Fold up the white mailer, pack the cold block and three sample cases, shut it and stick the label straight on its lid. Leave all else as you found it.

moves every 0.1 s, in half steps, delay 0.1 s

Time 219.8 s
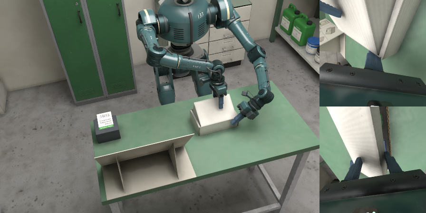C545 R556803549505598482473519594058e480730560 L574818529431571483569571517000e614775613

R500510500493500499500
R497516503488500496500
R496516510
R494514517500500500516
R495514519513500506500
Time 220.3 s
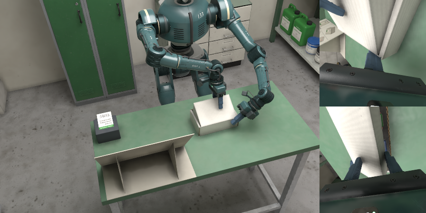C545 R555805550508597476473525593059e479730560 L574818529431571483569571517000e614774613

R494516517525500509517
R496516510532500511500
R497516508537500511500
R497520508532500509500
R497522508526500507500
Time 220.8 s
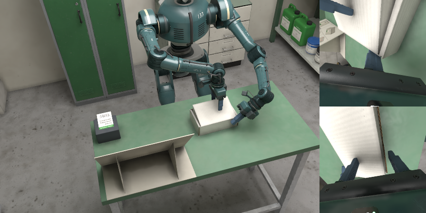C545 R554808554500600500472500596076e482736560 L574818530431571483569571517000e614774613

R497522508517500506500
R498518505512500504500
R498514505508500503500
hold
hold
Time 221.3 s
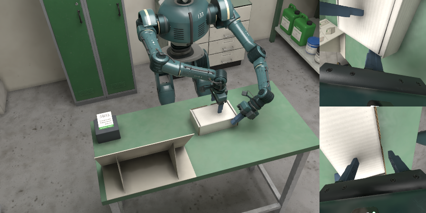C545 R554811554497599510472489596077e483739561 L574817529431571483569571517000e614774613

R497488503501500502500 L511484496490500497500
R497466503500500500497 L523464493483502494500
R494444500497502497500e483460496 L533448502480508487500e539476517
R482436498495506498497 L536444514481516480500
R459450495495516498500 L536446525488522475500
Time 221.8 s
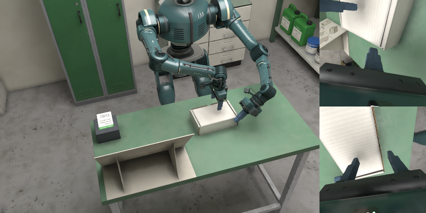C545 R553803554498600508473492596070e480732560 L579809529436573477574567506000e622770617

R436470491495526498497 L532452530493524473500
R419482485497532497500 L526454533495526472500
R408486485497536497497e400480499 L522456532493526471526
R403488485497538499500e399480506 L512462530489526472500
R403488485497538499497e397486513 L498468527487526473500
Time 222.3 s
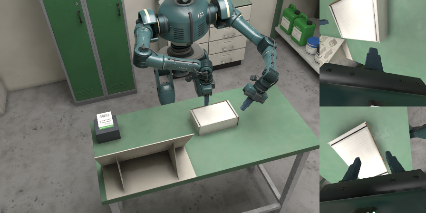C545 R536796552502600504496497600064e461728558 L586798537450585484587548485000e627763618

R403488485497538497500e402488520 L483476522484524476500
R403488485497536497497 L468482517480522478500
R403488485497536499500 L456490513477520479500
R403488485497538499497 L446494511473520481500
R403488485497538497500 L438498507474520483500
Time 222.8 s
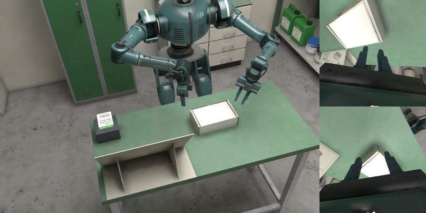C545 R510793548505600499531499595058e435725564 L580791542467592477589523460026e630760619

R403488483497538497497 L436498506472520483500
R403488483497538497500e421500555 L434498507472520483500
R403488485497536499497 L435498509472520483500
R403488485497536499500 L436496506471520481500
R403490483497538497497 L436496506471520481500
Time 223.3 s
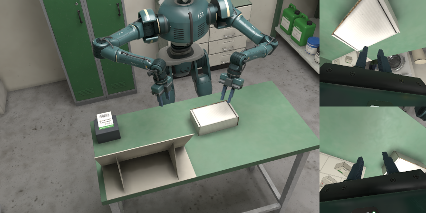C545 R481789544507600493564501577049e408727582 L562791544477587457580492441026e626762616

R403488483495538498500 L434496507472520483500
R403488483495538498497 L434496507474518483500
R403488483497536497500 L436498506474518483500
R403488483497538497497 L436498506471520481500e469502476
R405488484497536499500 L436500508471520481500e469500476
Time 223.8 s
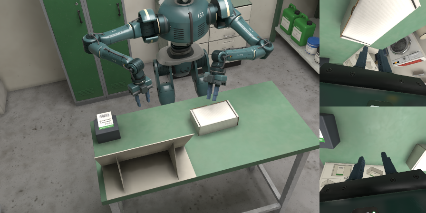C545 R457786540507599488585500553043e397731596 L546790545482579441567466434026e620764611

R412490485497534499500 L435502509472520483500
R431492489497526499500 L436506506472520483500
R451494491497518499500 L436508506472520483500
R476496494498510501500 L436510508472520483500
R493500499 L436514508471520481500
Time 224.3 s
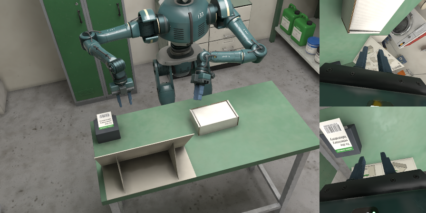C545 R437784536505598483596499528040e391734607 L528790547481564425546439436026e610765605

L436518508471520481500
L436518508472518483500
R500500500 L436518508474518483500e453506484
L436518508474520483500
L445514507474518484500
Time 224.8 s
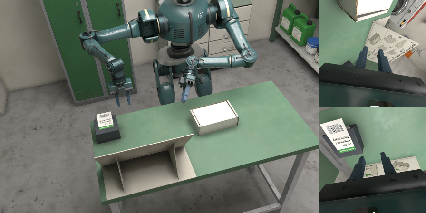C545 R436784536505598483596500527040e391734608 L511795549477547415524418448026e598769601

L455512507480514488500
L476506505489508494500
hold
hold
hold
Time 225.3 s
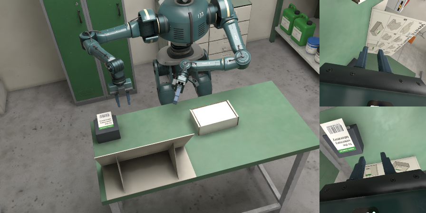C545 R436784536505598483596500527040e391734608 L501797550471536411511409460026e591770599

hold
B499498500
B498495500
B497491500
B495487500
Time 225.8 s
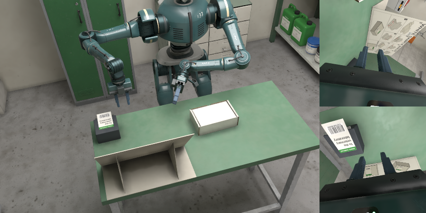C545 R435784536505598483596500527040e390734608 L500797550471536411511409459026e590770600

B494484500
B493481500
B491478500
B490475500
B489472500
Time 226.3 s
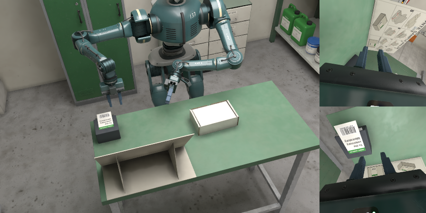C545 R424784537505598483596500527040e381734609 L490797551471536411511409459026e581770600

B488469500
B488467500
B487466500
B486464500
B485462500
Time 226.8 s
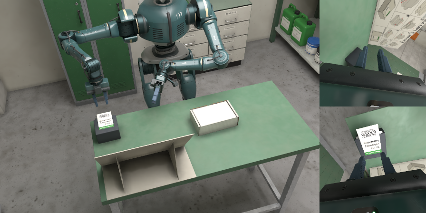C545 R406784539505598483596500527040e363734610 L471797553471536411511409459026e563770602

B485461500
B485461500
B485461500
B485461500
B485461500
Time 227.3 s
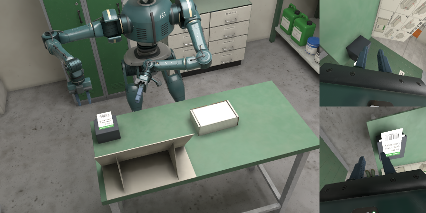C545 R383784541505598483596500527040e341734613 L449797555471536411511409459026e541770604

B485461500
B485462500
B486464500
B487466500
B488467500
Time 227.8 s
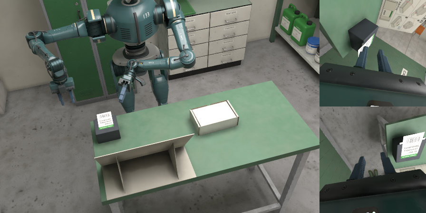C545 R360784544505598483596500527040e315734615 L426797558471536411511409459026e515770607

B488469500
B489472500
L500500500 B490475500
B491478500
B493481500
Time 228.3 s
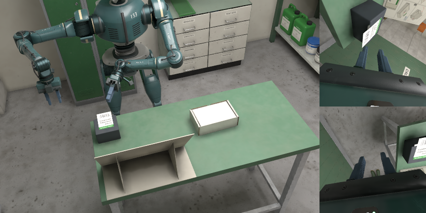C545 R344784545505598483596500527040e300734617 L410797559471536411511409459026e500770608

B494484500
B495487500
B497491500
B498495500
hold
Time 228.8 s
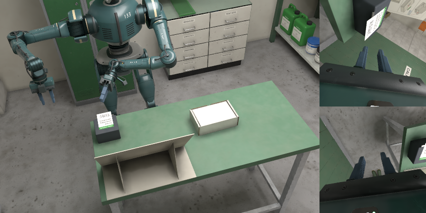C545 R338784546505598483596500527040e293734617 L403797560471536411511409459026e494770609

hold
L500500500
hold
hold
L504518494
L510536487
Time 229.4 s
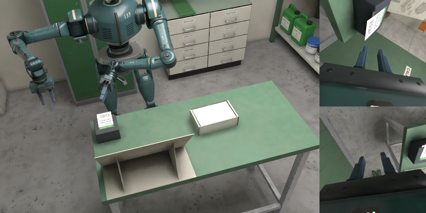C545 R338784546505598483596500527040e293734617 L404797560471536411511409459026e493770609

L514548481
L513548480
L510536477
L506520476
L501508476
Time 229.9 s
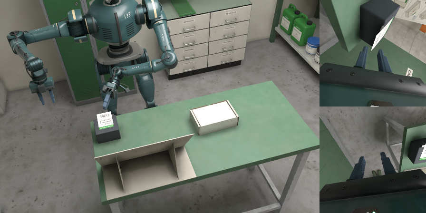C545 R338784546505598483596500527040e293734617 L406808555471536411511409459026e495774612

L499502475e493490492
L497500475e492488490
L496498480
L498500490
hold
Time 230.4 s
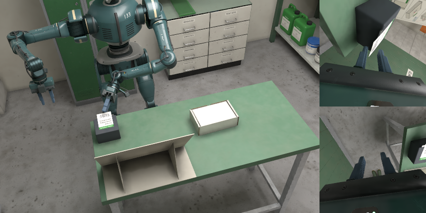C545 R338784546505598483596500527040e293734617 L406809549471536411511409459026e493772610

hold
L502500499500498500497
hold
L500500500500500500497
hold
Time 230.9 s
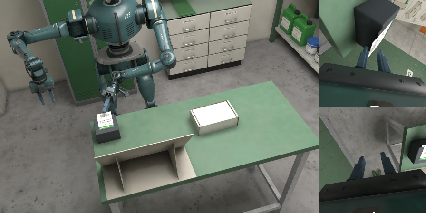C545 R338784546505598483596500527040e293734617 L406809548472536411511409459020e493772610

L500500500500500500497
hold
L500500500500500500497
hold
L500500500500500500497
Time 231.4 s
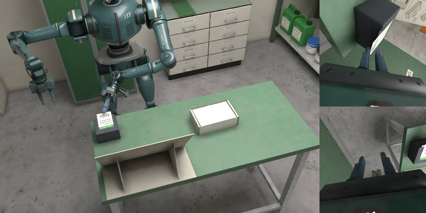C545 R338784546505598483596500527040e293734617 L406809548472536411511409459014e493772610

hold
L500500500500500500497
hold
L500500500500500500497
hold
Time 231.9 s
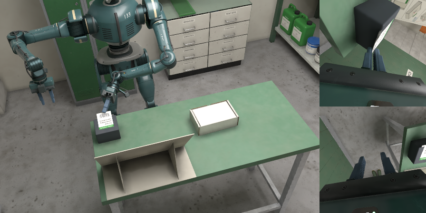C545 R338784546505598483596500527040e293734617 L406809548472536411511409459004e493772610

hold
hold
L500496500
L500480500
L500464500
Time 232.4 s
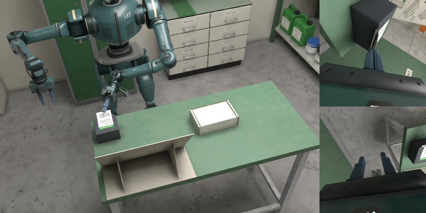C545 R338784546505598483596500527040e293734617 L406807548472536411510409460000e493772610

L501452497
L503450497
L502450495e506468487
L502450495
L507448495
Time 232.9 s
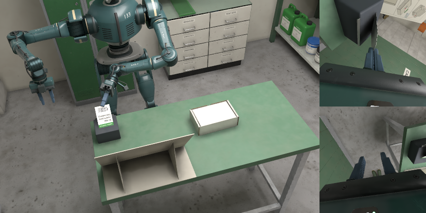C545 R338784546505598483596500527040e293734617 L407793547472536411511409459000e495764607

L518448497
L531442496
L552434496
L568426499e566446510
L577420499
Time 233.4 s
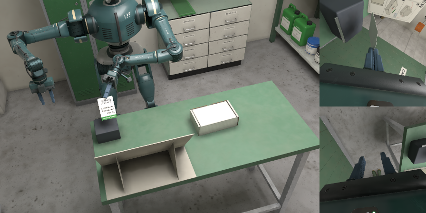C545 R338784546505598483596500527040e293734617 L415778546472536411511409459000e502757607

L577420499
L581424498
L585430498
L594438497500498500500
L599450499
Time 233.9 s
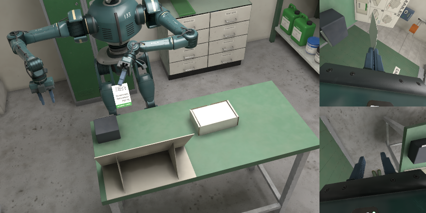C545 R338784546505598483596500527040e293734617 L437758547472536411511409459000e522743614

L603464500e575466574
L609474498
L611486499
L611496499
L611500499500498500500
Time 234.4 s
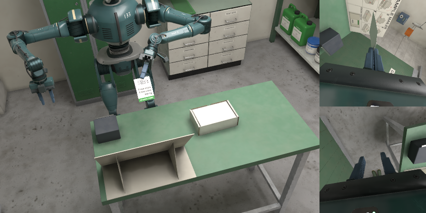C545 R338784546505598483596500527040e293733617 L469751547472537411511409459000e544735639

L613500498
L613500498
L613504498
L610514499498498501500
L608524500
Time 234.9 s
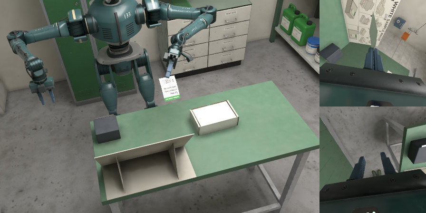C545 R338784546505598483596500527040e293733617 L496751547473537411511409459000e551733656

L605538499
L601548499
L592560500500498500500
L584568499
L577576499
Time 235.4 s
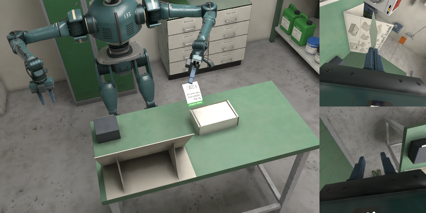C545 R338784546505598483596500527040e293733617 L522764547474536411512409460000e553734668

L575578498500498500500
L571578500
L567572501
L553560503
L538544502
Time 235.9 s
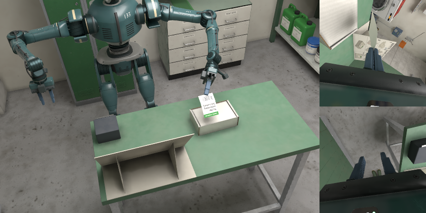C545 R338784546505598483596500527040e293733617 L541783547474537411512409459000e552747669

L519524499
hold
hold
hold
hold
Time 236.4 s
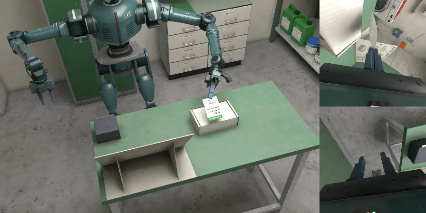C545 R338784546505598483596500527040e293733617 L545788547474537411512409459000e551752668

L500514506
L501528513
L500538517e494528513
L498538518503500501500e493530516
L495540519507502501500e494522513
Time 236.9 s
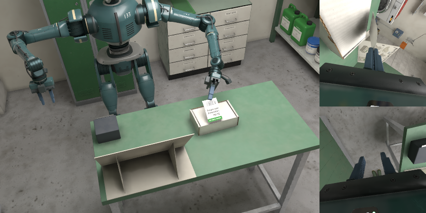C545 R338784546505598483596500527040e293734617 L545794550474537411512409459000e551755670

L494536517510502503500e497512508
L496536517515500505500
L495536515520500507500
L498530512519500505500
L497526508517500504500
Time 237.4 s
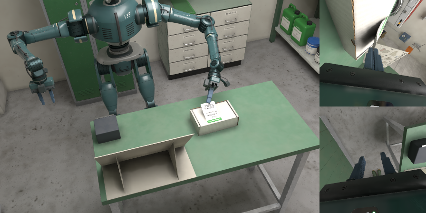C545 R338784546505598483596500527040e293734617 L544803554472547416515416448000e550757671

L498522505512500504500
L498518505510500503514
hold
hold
hold
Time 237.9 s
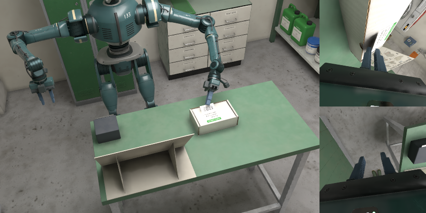C545 R338784546505598483596500527040e293734617 L543808555471553421517421441014e550756669

L499500503
L496498512504500500500
L493496525510502503500
L493494531512502502500
L490494530514502499497
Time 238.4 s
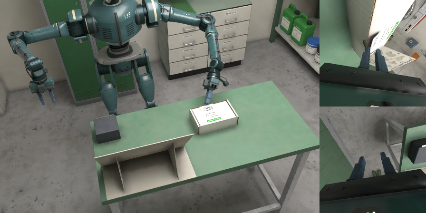C545 R338784546505598483596500527040e293734617 L542807559470556423518424437014e551754671

L491494514514506488500
L496492500516512474497
L497492488513516469500
L500492485513516467497
L501494487512514465500
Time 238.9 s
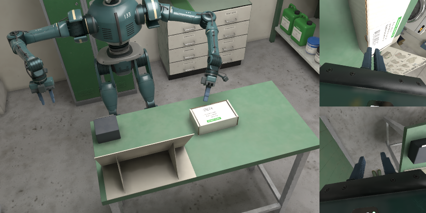C545 R338784546505598483596500527040e293734617 L541805560476571434499431427003e552749670

L501494487511514468500
L501496491507508480500
hold
hold
hold
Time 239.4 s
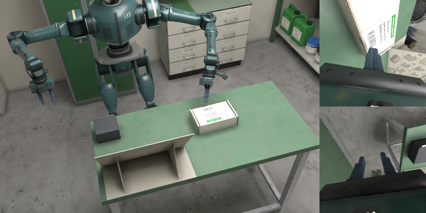C545 R338784546505598483596500527040e293734617 L542804558486579440481438424000e551748664

L501502491
L503506481
L507510474
L509514473
L504526483
L502538495e496508489
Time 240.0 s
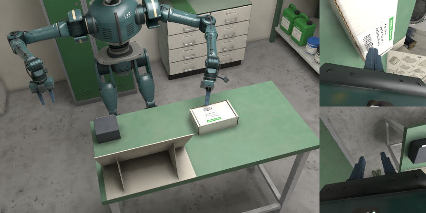C545 R338784546505598483596500527040e293734617 L543806553485579440481438424000e550750659

L500534500
L500520500
hold
L501512502
L501490502
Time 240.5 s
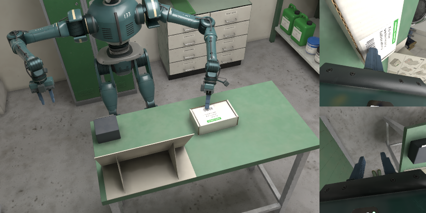C545 R338784546505598483596500527040e293734617 L543811552486578439481437424000e549752658

L501468497
L509468473
L513490452
L509520462
L503534486
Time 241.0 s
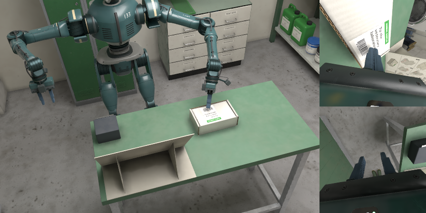C545 R338784546505598483596500527040e293734617 L545807547485579440481438424000e548752654

L502530499
L500520500
hold
L501514502
L501492502
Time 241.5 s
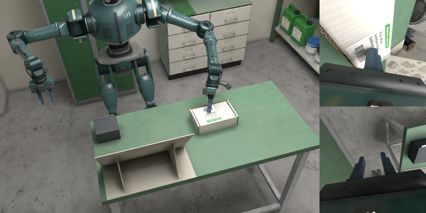C545 R338784546505598483596500527040e293734617 L545811545485578439481437424000e547754651

L501470497
L507470474
L512490454e482498449
L509518462
L505534485
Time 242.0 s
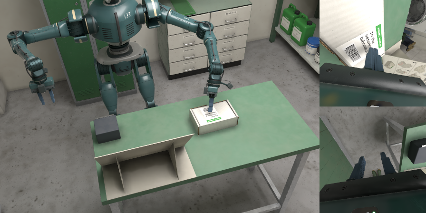C545 R338784546505598483596500527040e293734617 L547807541485579440481438424000e545753647

L503532501
L501520502
L501522502
L501518502
L501494502
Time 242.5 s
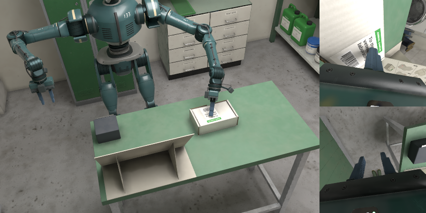C545 R338784546505598483596500527040e293734617 L547810539485578439481437424000e544755644

L501474497
L507472475
L512488454
L509518462
L505536485
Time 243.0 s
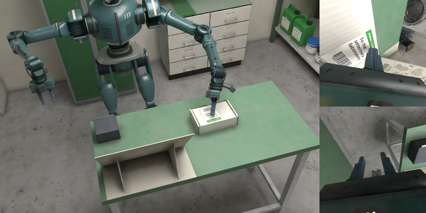C545 R338784546505598483596500527040e293734617 L549807534485579440482438424000e541754639

L502532499
L501522502
hold
hold
hold
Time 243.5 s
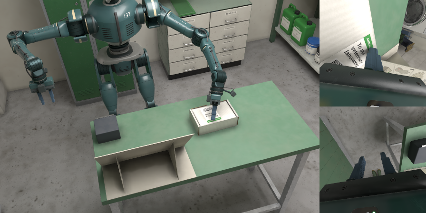C545 R338784546505598483596500527040e293734617 L549810532485578439482437424000e539756636

L501502502
L501480504504500499540
L503454507502500499540e517468510
L506432515500500500540e523462519
L511442534500502500540
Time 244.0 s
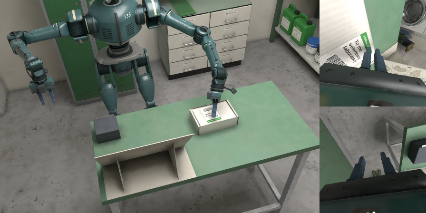C545 R338784546505598483596500527040e293734617 L550804533485579440481438424014e541753637

L519462557502502499540
L527470580503500501540
L533472593503500501533
L535472598
L533472599502500499500
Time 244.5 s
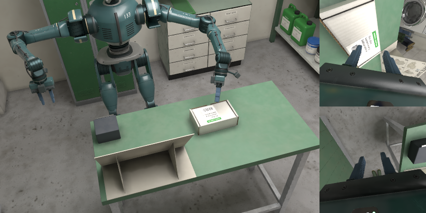C545 R338784546505598483596500527040e293734617 L557793554486580441481439423064e551746660

L532474597
L534474596504500500500
L537472597
L534472596
L532474591502502499500
